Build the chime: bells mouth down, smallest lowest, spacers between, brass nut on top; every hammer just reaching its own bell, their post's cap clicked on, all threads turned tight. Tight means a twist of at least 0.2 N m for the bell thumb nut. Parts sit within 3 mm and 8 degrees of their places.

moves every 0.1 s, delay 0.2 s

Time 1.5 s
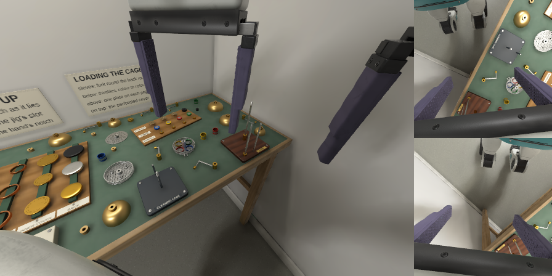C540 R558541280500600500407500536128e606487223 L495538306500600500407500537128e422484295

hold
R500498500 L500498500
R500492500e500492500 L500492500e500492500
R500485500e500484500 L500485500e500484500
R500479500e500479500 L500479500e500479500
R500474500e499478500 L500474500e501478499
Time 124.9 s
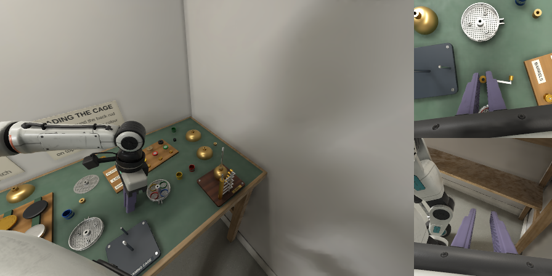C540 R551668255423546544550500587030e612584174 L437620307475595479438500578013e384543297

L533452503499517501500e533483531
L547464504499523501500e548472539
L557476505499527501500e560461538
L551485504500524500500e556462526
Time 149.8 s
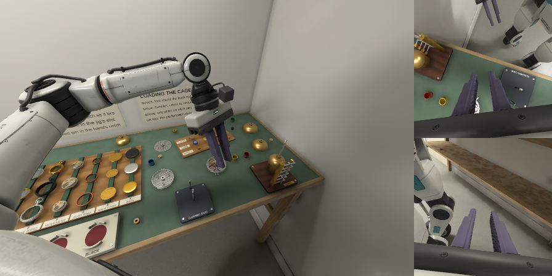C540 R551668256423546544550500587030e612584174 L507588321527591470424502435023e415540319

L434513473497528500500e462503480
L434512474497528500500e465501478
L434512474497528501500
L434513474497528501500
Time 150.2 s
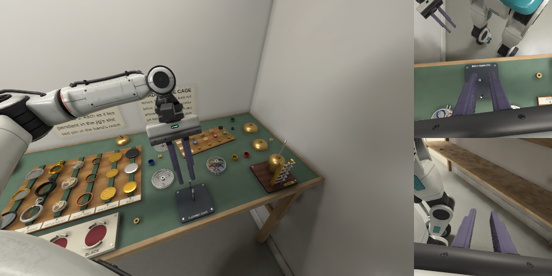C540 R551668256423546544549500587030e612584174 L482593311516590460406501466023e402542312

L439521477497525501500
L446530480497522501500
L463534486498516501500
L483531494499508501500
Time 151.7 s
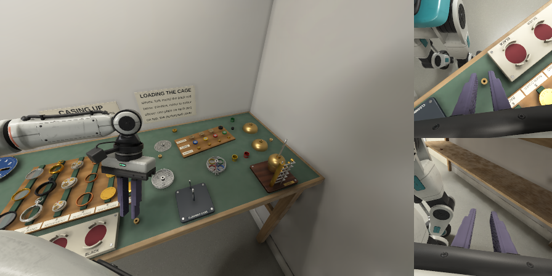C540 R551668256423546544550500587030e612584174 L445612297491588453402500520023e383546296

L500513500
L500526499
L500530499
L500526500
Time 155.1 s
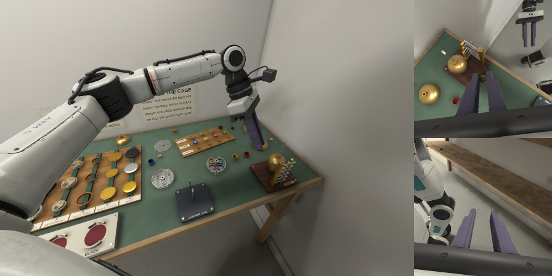C540 R551667256423546544550500587030e613583174 L547582338543588477456498410014e450534323

L525496514502490499500
L514498509501494499500
L506499505
hold
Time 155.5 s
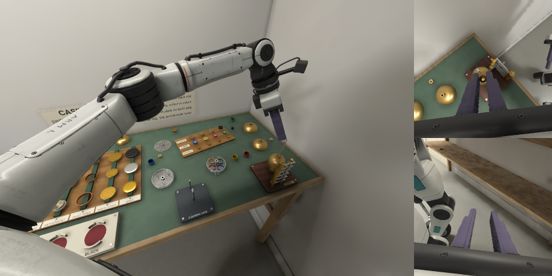C540 R551667256423546544550500587030e612583174 L564580346546588489478499403014e467531319

hold
hold
hold
hold
L509501499
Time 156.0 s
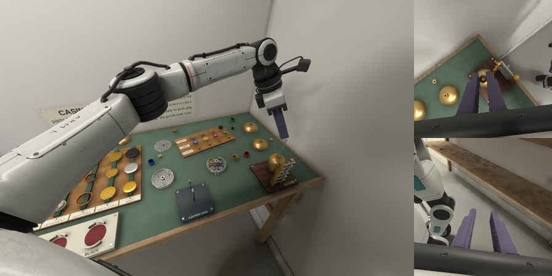C540 R551667256423546544550500587030e613583174 L566579347547588490480500402014e468531318

L516501498
L513503497501500501500
L504505499
L499507501
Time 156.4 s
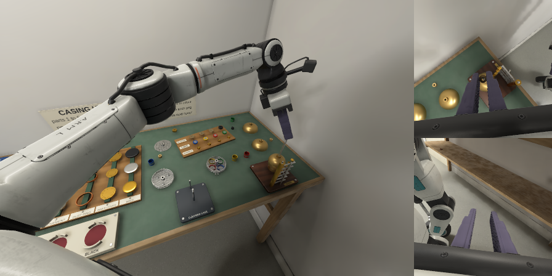C540 R551667256423546544550500587030e612583174 L570580346547588490480500402014e473531317

L499509501
L500507500
hold
hold
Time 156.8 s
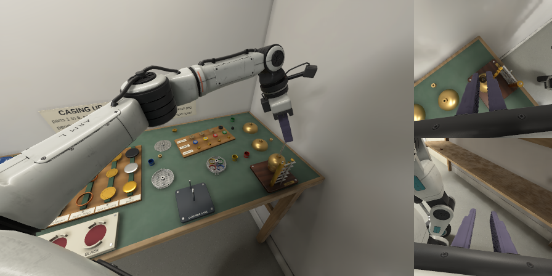C540 R551667256423546544550500587030e613583174 L570583346547588491480500402014e474533316

hold
L500518500e498507502
L500536500e496515503
L501542500e496521502
L500537500e498520501
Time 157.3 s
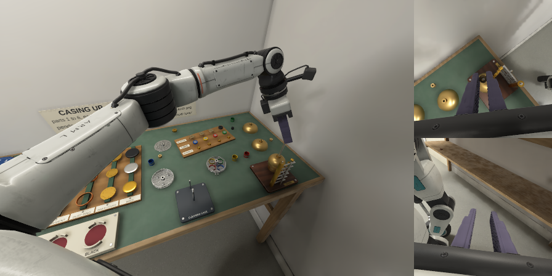C540 R551668256423546544550500587030e612584174 L570586347546588491480500402014e473534317

L500524500e498511500
L500510500500500500510
hold
hold
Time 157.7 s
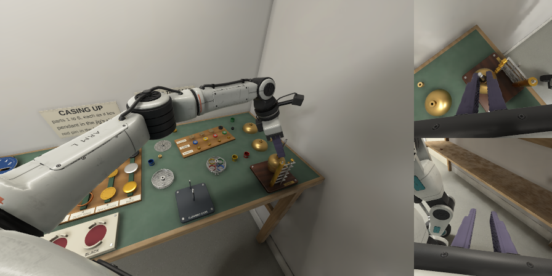C540 R551668256423546544550500587030e612584174 L570602346547588491480500402014e472542317

hold
hold
hold
L500496500
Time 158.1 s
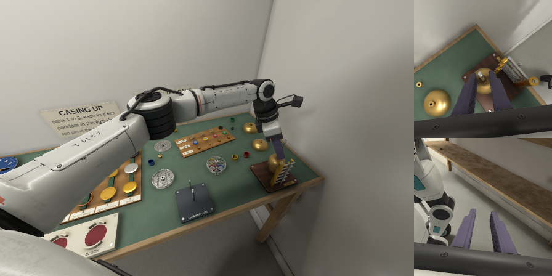C540 R551668256423546544550500587030e612584174 L570602346547588491480500402024e472542317

L500480500
L499461501
L493448505500498500500
L483448511500496500500
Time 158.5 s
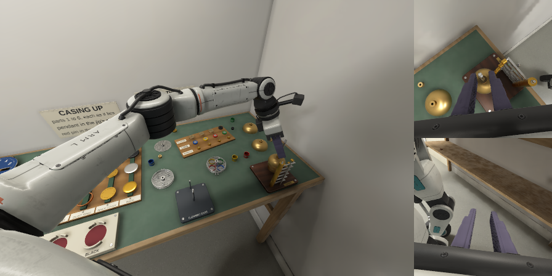C540 R551668255423546544550500587030e612584174 L570599346547588491480500402024e472540317

L467467522500494500500e474481508
L453489531500492500500e461492512
L446502536499490500500e455501511
L445507536499490500500e456505508
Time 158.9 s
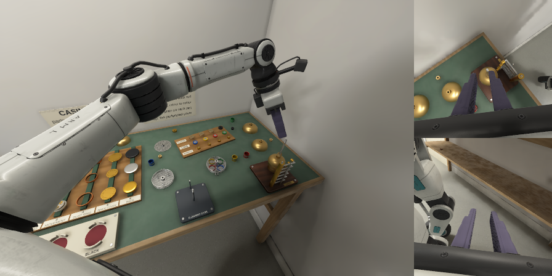C540 R551668256423545544549500587030e612584174 L562579352547588494486501401024e466531319

L445509535500490500500e459506506
L445508533500490500500e460505503
L443509531500490500500e459505500
L442508529500490500500e461503498
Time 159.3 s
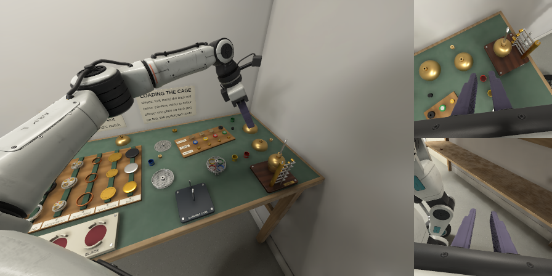C540 R551668256423546544549500587030e612583174 L539581367548588501501500400024e446532323

L440509526500489501500
L440508524500489501500
L439509521500490500500
L438509519500490500500
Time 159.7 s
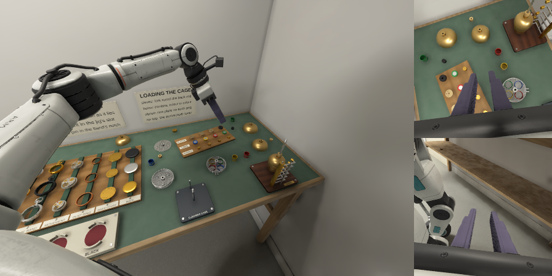C540 R551668256423546544550500587030e612583174 L513584380547588508517500401024e428534322

L438508518500489500500e466502488
L438508517500489500500
L437508516500489501500
L436509514499489501500
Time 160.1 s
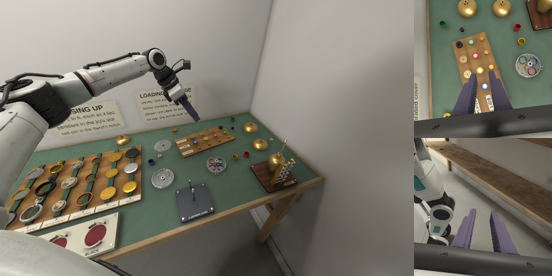C540 R551668256423546544550500587030e613583174 L486588389546588516532500405024e412536317

L436508511499490500500
L436508509500490500500
L436508506500489500500e476502482
L435508504500489501500e478500483
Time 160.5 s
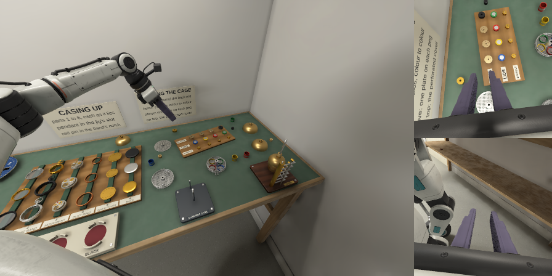C540 R551668256423546544550500587030e612583174 L454592396542588523549500413024e397539309

L435508502500490501500e481501484
L436508499500490500500e481502483
L435508497500490500500
L435509497500490500500
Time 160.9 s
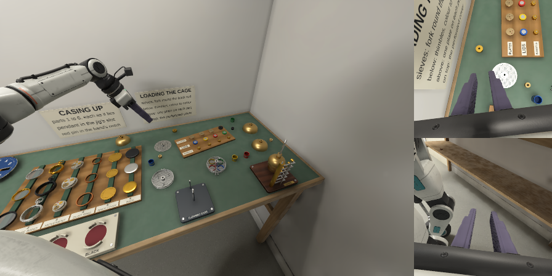C540 R551668256423546544550500587030e612584174 L429595397538588529561500420024e391540304

L440515497500490500500
L447522497500491501500
L467526498
L486525499500498500500
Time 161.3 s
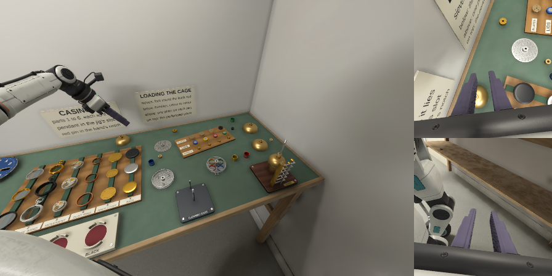C540 R551668256423546544550500587030e612584174 L402600396534588534572499431024e384542298

L497515500
L500505500
hold
hold
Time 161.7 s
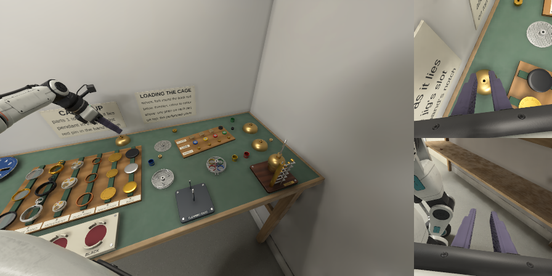C540 R551668256423546544550500587030e612584174 L392610395532588536575500434024e384544297

L500509501
L499518500500500501500
L500521500
L500518500
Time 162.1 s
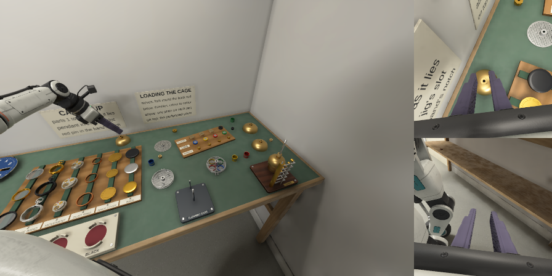C540 R551668256423546544550500587030e612584174 L393611395532588536575500434024e384545298

L500512500
L500505500500500500475
L500501500
hold
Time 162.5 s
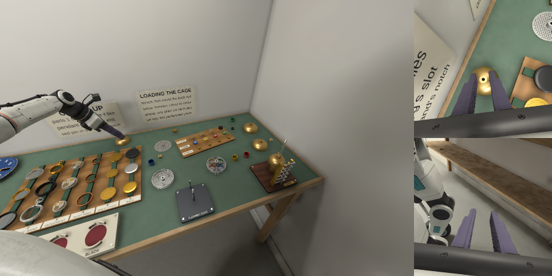C540 R551668256423546544550500587030e612584174 L392619395531588536575500434024e385548298

hold
hold
hold
L500498500
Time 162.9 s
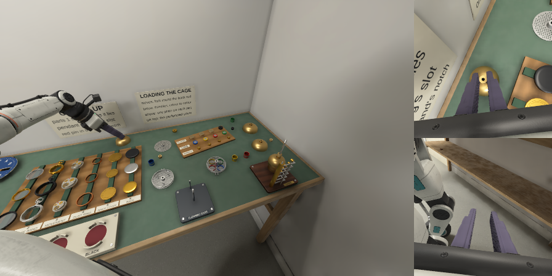C540 R551668256423546544550500587030e612584174 L392619395531588536575500434015e385548298

L500481500
L502460500
Re500500499 L510445497501502500500e493481493
L521443494501504500500
L538456490500507499500
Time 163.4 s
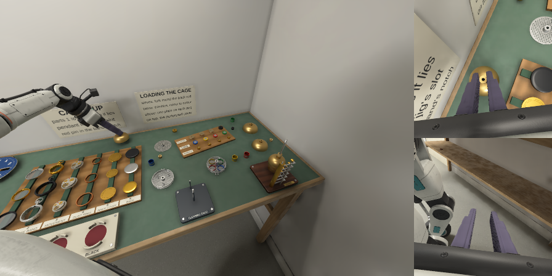C540 R551668255423546544550500587030e612584174 L393611395531588536575500434015e384545297

L552471486500509499500
L560483484500511500500
L563489483500512500500
L564493483499512499500
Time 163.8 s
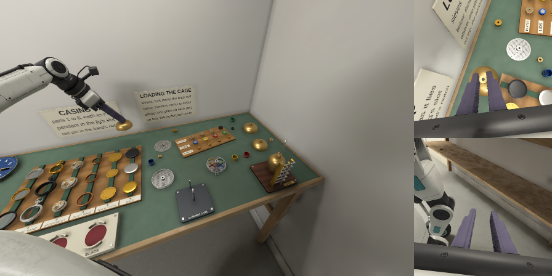C540 R551668256423546544550500587030e612584173 L408592391534588533569501427015e381539294

L564493483499511499500e508496508
L564492483500511499500e510493511
L563492482500512499500
L563492482500512500500
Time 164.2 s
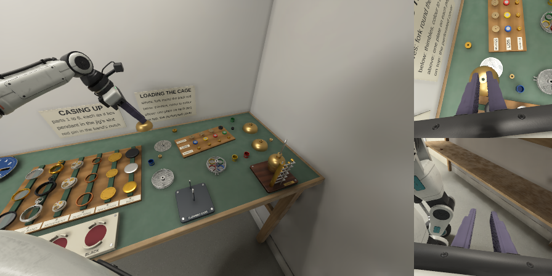C540 R551668255423546544550500587030e612584173 L436588384539588526555501417015e383539296

L563492483500511500500
L563492483500511499500
L562493482500512499500
L562492482500512500500e531492522
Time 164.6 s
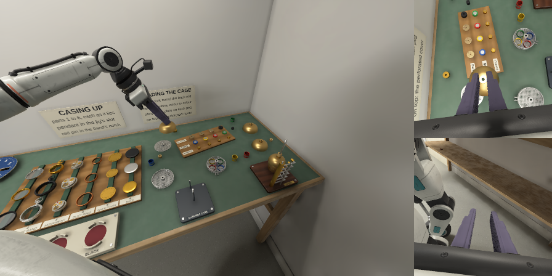C540 R551668256423546544550500587030e612584173 L464584376543588520540501408015e390537303

L562492483500511500500
L563491483500511499500
L563492483500511499500
L562493483500511499500
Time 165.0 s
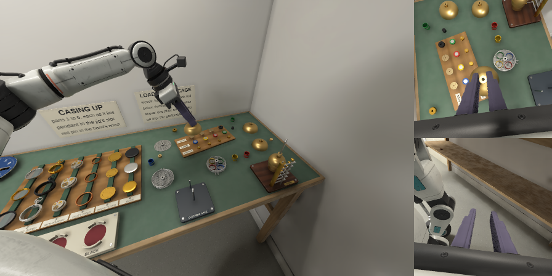C540 R551667256423546544549500587030e613583173 L491581368546588512523501403015e403534313

L562492483500511499500e547493515
L562492483501511500500e551491512
L562492483501511500500e553493508
L562492482500511499500e556494504
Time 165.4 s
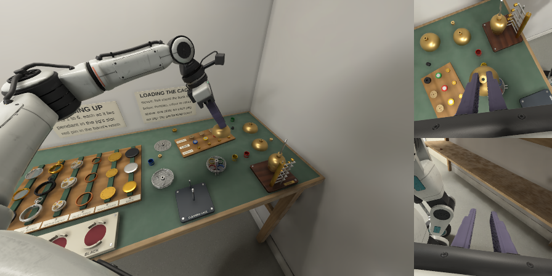C540 R551667255423546544550500587030e612583173 L518578360547588503506500400015e423532321

L560492483500511499500
L552493486501510499500
L541494488501507499500
L527496492500504500500
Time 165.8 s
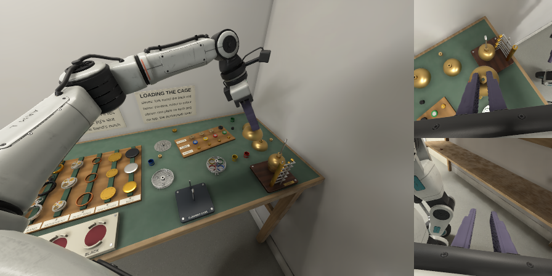C540 R551668256423546544549500587030e612584173 L548575352547588494487500401015e454529322

L516497496500503500500
L507498499
hold
hold
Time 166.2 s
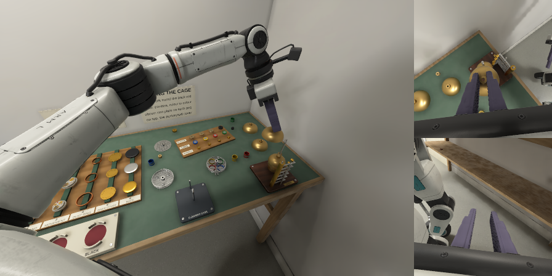C540 R551668256423546544550500587030e612584174 L559573349546588491481500402015e463529320

hold
L516500496500500499500
L530502492
L528512492
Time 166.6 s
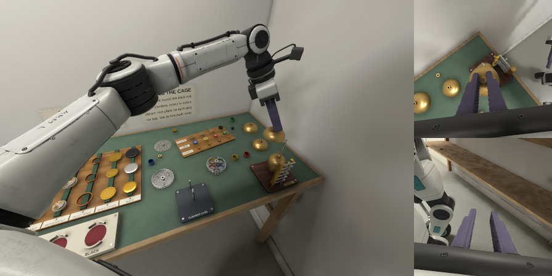C540 R551668256423546544550500587030e612584173 L559573349547588491480500402015e463529319

L517521497
L506518500
L501509500
L500506500
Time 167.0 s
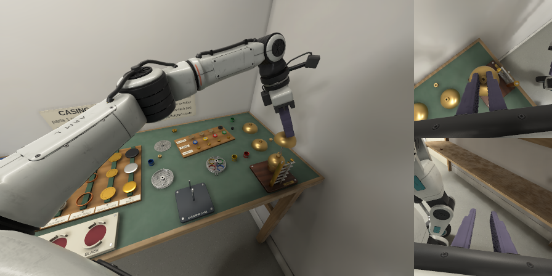C540 R551668256423546544550500587030e612584174 L570578346547588491480500402015e473531316

L500508500e499502501
L500506500e499499501
hold
hold
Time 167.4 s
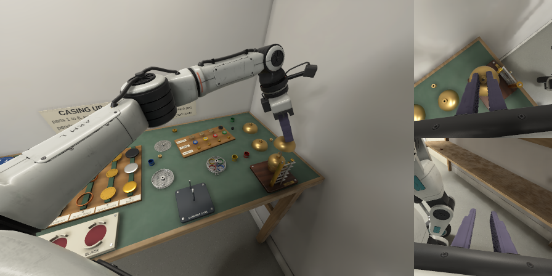C540 R551668256423546544550500587030e612584174 L570583346547588491480500402015e473533317

hold
L500515500
L499530500
L500537500
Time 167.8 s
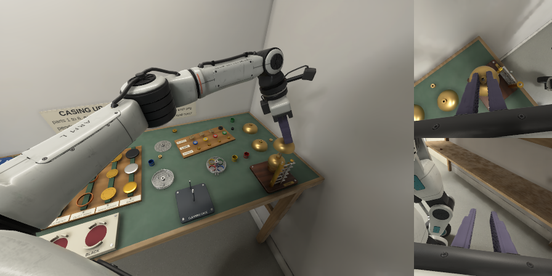C540 R551668256423546544550500587030e612584174 L570584346547588491480500402015e473535317

L500533500
L500520500
L500508500500500500511
hold
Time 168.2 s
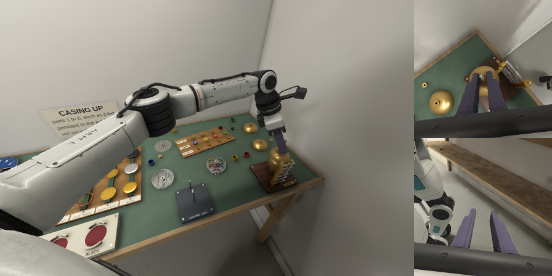C540 R551668256423546544550500587030e612584174 L570598346547588491480500402015e472541317

hold
hold
L500497500
L499480500
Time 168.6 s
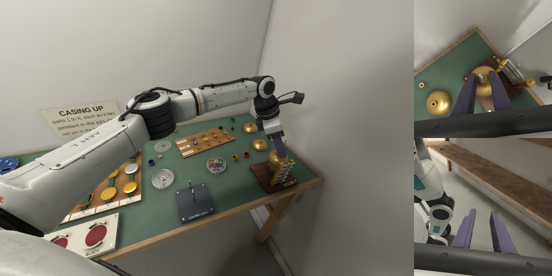C540 R551668256423546544550500587030e612584174 L570600346547588491480500402026e472542317

L494463501
L474465504500500501500e476478508
L453479507500500502500
L440494510500500502500
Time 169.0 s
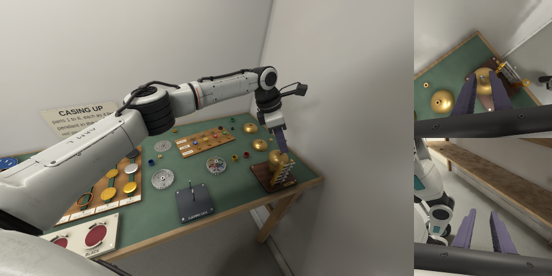C540 R551668256423546544550500587030e612584174 L569591347547588491480500402026e471538318

L436504510500500502500
L435509510500500503500
L435510510500500503497e447502500
L435510510500501503500e449502496
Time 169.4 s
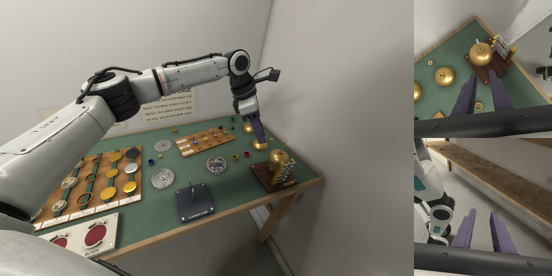C540 R551668256423546544550500587030e612584173 L546586350545589492481501402026e448535323

L435510510500501503500e452505493
L435510510500500503500e455503490
L436510510500500503500
L436510510500500503500
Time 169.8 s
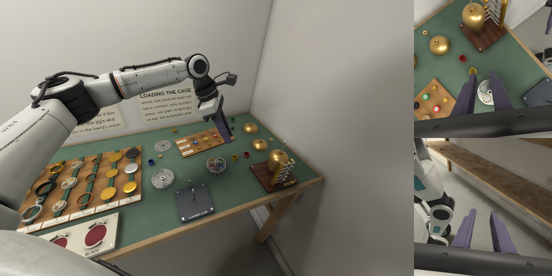C540 R551668256423546544550500587030e612584174 L518591355542591493480501402026e425537322

L436509510500500503500
L436509510500500503500
L436509510500500503500
L436509511500500503500e474501483
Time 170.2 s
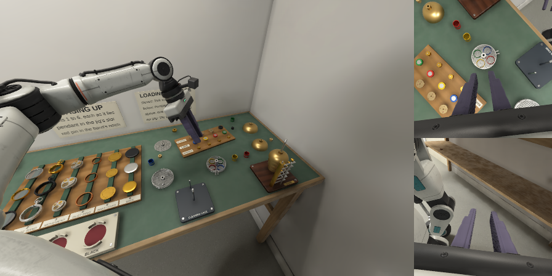C540 R551667256423546544550500587030e613583173 L489594360539592493481501402023e407538315

L437511510500500503500e477499483
L443521509500500503500
L453531507
L472532505500500502500
